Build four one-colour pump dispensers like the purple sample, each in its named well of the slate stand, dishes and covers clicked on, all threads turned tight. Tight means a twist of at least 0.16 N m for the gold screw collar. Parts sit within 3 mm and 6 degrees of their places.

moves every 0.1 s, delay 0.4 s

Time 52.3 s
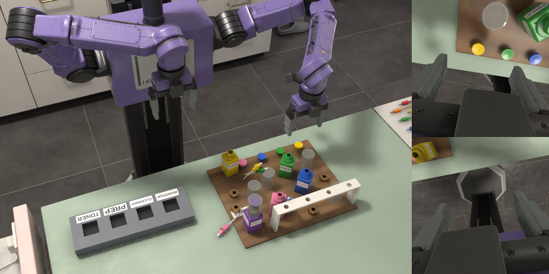C547 R476718474500600500407500463094e392655479 L572752493500600500407500462094e585691575

hold
B500500502
B500500507
B500500514
B500500521
L501500501 B500500528
B500500535
B500500542
L500500501 B500500548
R501500501 B500500554
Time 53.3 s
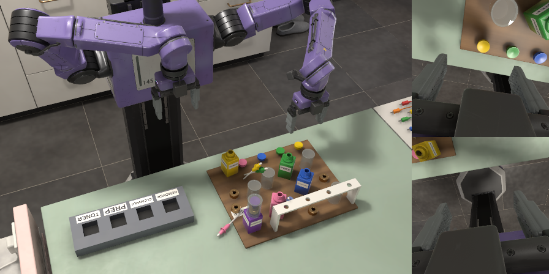C547 R478718475500600500408500460094e395655477 L574752496500600500409500459094e584691580

B500500560
B500500565
L500500501 B500500570
B500500575
B500500579
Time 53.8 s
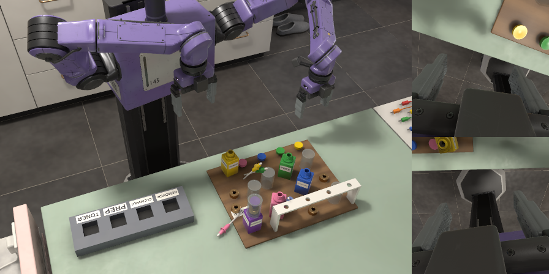C547 R490718479500600500415500448094e408655469 L581752513500600500415500448094e580691599

L500499501 B500500582
B500500584
B500500587
B500500589
B500500591
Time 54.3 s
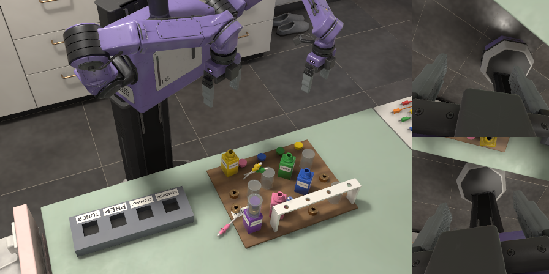C547 R510718492500600500432500427094e433655461 L589753550500600500432500427094e567691630

B500500591
B500500591
B500500591
B500500590
B500500588
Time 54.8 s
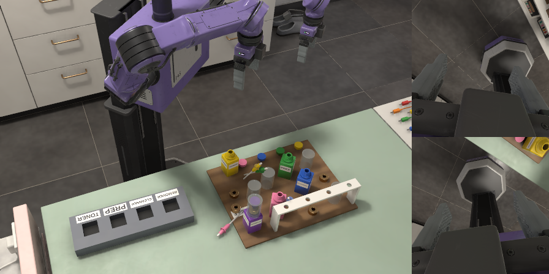C547 R529718513500600500457500410094e464655460 L586752592500600500457500410094e540691662

B500500586
B500500583
B500500580
B500500576
B500500572
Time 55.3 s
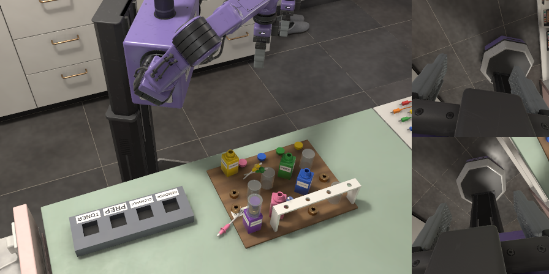C547 R540718540500600500487500401094e495655469 L570752632500600500488500401094e504691684

B500500567
B500500561
B500500556
L501500499 B500500550
B500500544
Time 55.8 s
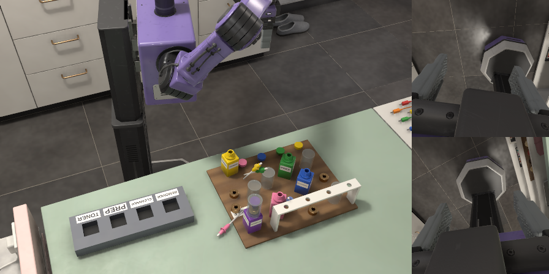C547 R542718564500600500515500401094e519655484 L546752662500600500515500401094e468691693

B500500537
B500500531
B500500524
R500500499 B500500517
R501500498 L501500499 B500500509
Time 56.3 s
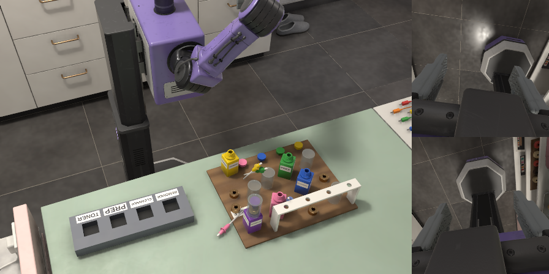C547 R540718580500600500532500405094e532655498 L527752677500600500533500406094e443691694

B502500503
B510500500
R501500500 B523500500
B537500500
B548500500
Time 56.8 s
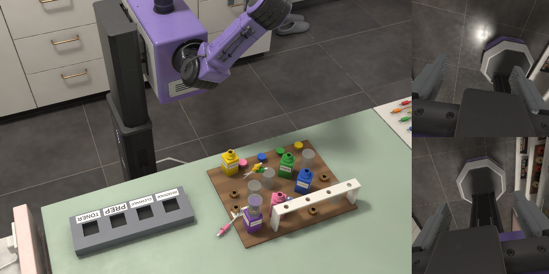C547 R538718588500600500541500409094e537655504 L516752683500600500541500409094e433691693

B557500499
B563500500
B568500500
B569500500
B568500500
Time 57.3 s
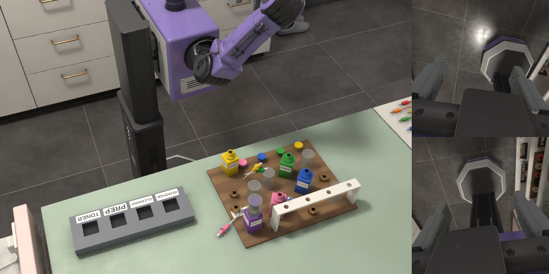C547 R550718593500600500541500409094e549655510 L527752688500600500541500409094e445691698

B563500500
B556500501
B546500500
B535500500
B522500500
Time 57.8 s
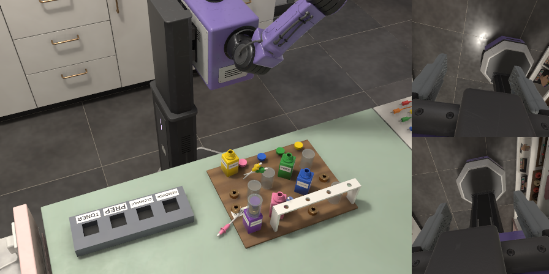C547 R581718608500600500541500409094e580655524 L559753702500600500541500409094e475691712

B510500500
B502500496
B499500490
B499500482
B500500474
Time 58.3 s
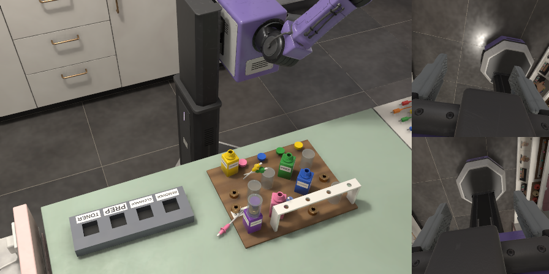C547 R601718617499600500541500409094e599655533 L579753712500600500542500409094e495691721

R502500499 B500500467
R501500499 L502500499 B500500460
B500500454
B500500448
R500500499 B500500442
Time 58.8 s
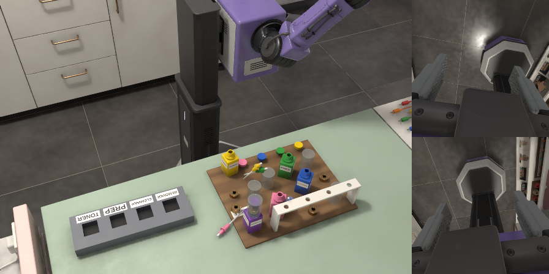C547 R602718613500600500537500407094e597655529 L583752709500600500538500407094e501691722

B500500436
L501500499 B500500431
R500500499 B500500427
B500500423
B500500419
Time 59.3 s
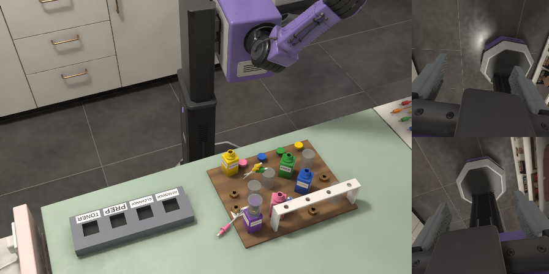C547 R604718598500600500521500402094e586655516 L603752695500600500522500402094e524690722

R500500499 B500500416
B500500413
B500500411
B500500410
B500500409
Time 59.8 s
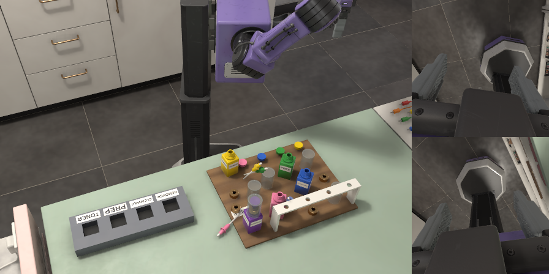C547 R604718577500600500498500400094e565655500 L625752672500600500499500400094e558690716

B500500409
B500500409
B500500410
B500500412
B500500415
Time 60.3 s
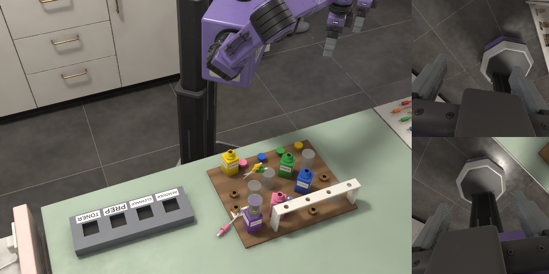C547 R596718550500600500468500405094e535655489 L645752635500600500468500405094e595690696

B500500418
B500500421
B500500425
B500500429
B500500434
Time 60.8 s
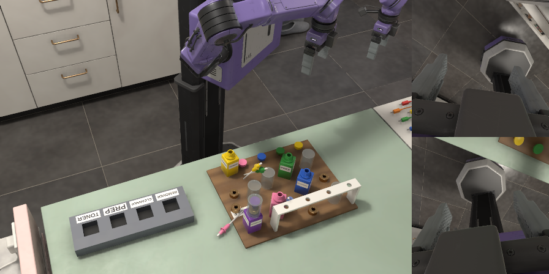C547 R578718525500600500438500422094e503655488 L652752588500600500438500422094e624690666

B500500440
B500500446
B500500452
L500500501 B500500458
B500500465
